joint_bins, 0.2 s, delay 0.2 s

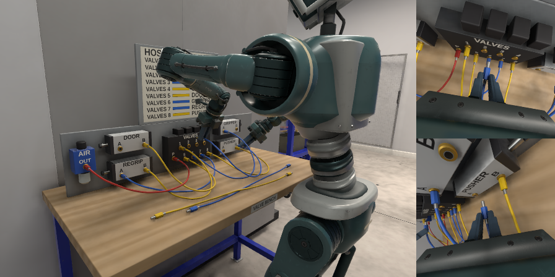R joints 68 66 -96 91 -59 23 -173, 535 -285 89, 50 55 -67, -1 -77 -64, 13. L joints 98 11 -111 93 -114 68 -89, 532 -2 173, 49 0 -87, 0 -100 0, 13. Torso joints 480. Base. Camera -284 721 397, 72 -66 -21, -68 -73 1

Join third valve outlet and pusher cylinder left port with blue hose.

125 126 131 125 127 129 127 0 128 127 128 126 128 127 127 0 127 128 128 128
